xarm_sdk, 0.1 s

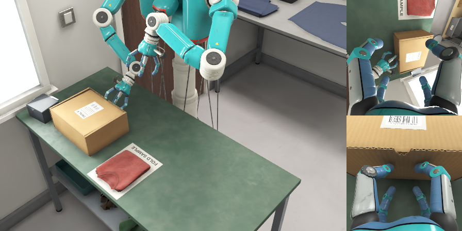R 438 -49 68, 81 9 -57, -33 -74 -58, 55, tips 0 -34 123, 34 0 123, 0 34 123, -34 0 123. L 387 150 349, 39 -11 -92, 63 76 17, 100, tips 0 57 123, 57 0 123, 0 -57 123, -56 0 123. Base. Camera 1192 1290 1257, -50 -58 -64, -74 67 -3
right.set_servo_cartesian([437.8, -48.9, 67.6, -134.6, -35.2, -54.4])
right.set_gripper_position(372)
right.move_thumb(0.0, -34.2, 123.3)
right.move_index(33.6, 0.0, 123.3)
right.move_middle(0.0, 34.5, 123.0)
right.move_ring(-34.5, 0.0, 123.0)
left.set_servo_cartesian([386.8, 150.2, 349.5, 169.3, 21.3, 136.4])
left.set_gripper_position(676)
left.move_thumb(0.0, 56.7, 123.0)
left.move_index(56.7, 0.0, 123.2)
left.move_middle(0.0, -56.9, 123.1)
left.move_ring(-56.4, 0.0, 123.1)
base.move(0.0, 0.0, 0.0)

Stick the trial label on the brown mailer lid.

right.set_servo_cartesian([449.6, -46.5, 67.6, -134.6, -35.2, -54.3])
right.set_gripper_position(370)
right.move_thumb(0.0, -34.2, 123.2)
right.move_index(35.3, 0.0, 123.6)
right.move_middle(0.0, 34.1, 122.9)
right.move_ring(-34.4, 0.0, 123.0)
left.move_thumb(0.0, 56.1, 123.7)
left.move_index(56.4, 0.0, 123.1)
left.move_middle(0.0, -56.7, 123.4)
left.move_ring(-56.1, 0.0, 123.5)
base.move(0.2, 0.0, 0.0)
